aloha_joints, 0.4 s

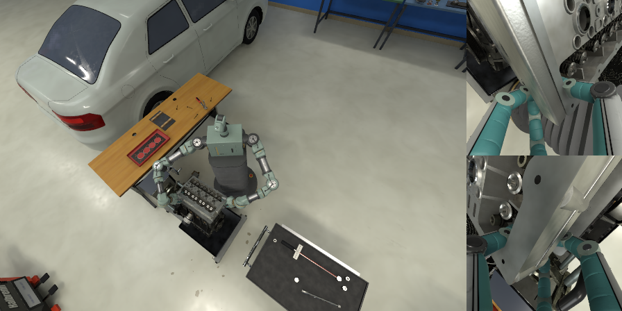R joints 65 66 -78 82 143 -120 92, 376 -440 888, -42 24 -88, 71 -52 -48, 45, tips 0 -44 147, 15 9 148, -26 15 147. L joints 69 25 -95 93 123 -58 128, 420 -50 866, -27 -63 -73, -39 -62 68, 24, tips 0 23 143, 0 -14 143, -6 -21 139. Torso joints 412. Base. Camera 906 166 2515, -49 -7 -87, 0 100 -9
[1.203, 0.443, -1.651, 1.618, 2.140, -1.008, 2.235, 0.17, 0.000, 0.023, 0.143, 0.000, -0.014, 0.143, -0.006, -0.021, 0.139, 1.126, 1.152, -1.367, 1.432, 2.487, -2.102, 1.597, 0.32, 0.000, -0.044, 0.147, 0.015, 0.009, 0.148, -0.026, 0.015, 0.147, 0.412, 0.000, 0.000, 0.000]

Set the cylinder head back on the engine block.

[1.213, 0.456, -1.637, 1.632, 2.157, -1.009, 2.234, 0.06, 0.000, 0.000, 0.130, -0.027, 0.015, 0.110, 0.010, 0.006, 0.121, 1.126, 1.154, -1.366, 1.436, 2.488, -2.102, 1.600, 0.10, 0.000, -0.010, 0.135, -0.024, -0.013, 0.113, 0.011, -0.007, 0.120, 0.412, 0.000, 0.000, 0.000]
